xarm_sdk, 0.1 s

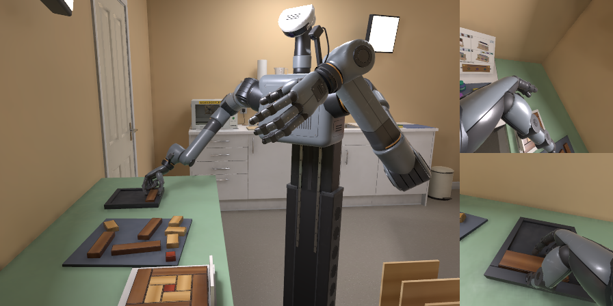R 246 -627 36, 35 30 -89, 56 -83 -6, 24, tips 16 19 123, 26 75 125, 6 45 64, -14 43 56. L 585 180 469, 25 -87 -43, -84 -42 35, 96, tips 17 13 122, 29 -106 123, 6 -107 125, -18 -107 121. Base. Camera 1163 552 524, -77 -61 -20, -62 78 0
right.set_servo_cartesian([246.2, -626.7, 36.2, -176.0, -27.2, 32.2])
right.set_gripper_position(214)
right.move_thumb(16.4, 19.3, 123.3)
right.move_index(26.1, 75.1, 125.1)
right.move_middle(5.6, 45.0, 63.6)
right.move_ring(-13.6, 43.1, 56.0)
left.set_servo_cartesian([584.9, 180.0, 468.7, 141.5, -56.3, -30.1])
left.set_gripper_position(850)
left.move_thumb(16.8, 12.6, 122.0)
left.move_index(29.1, -106.0, 123.5)
left.move_middle(5.6, -106.9, 124.6)
left.move_ring(-18.0, -107.0, 121.0)
base.move(0.0, 0.0, 0.0)

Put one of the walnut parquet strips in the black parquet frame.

right.set_servo_cartesian([246.0, -627.0, 36.5, -176.0, -27.2, 32.2])
right.set_gripper_position(241)
right.move_thumb(16.4, 16.3, 123.3)
right.move_index(26.1, 77.5, 124.6)
right.move_middle(5.6, 45.0, 63.5)
right.move_ring(-13.4, 42.6, 56.4)
left.set_servo_cartesian([584.7, 179.6, 468.9, 141.5, -56.3, -30.2])
base.move(-0.3, 0.0, 0.0)
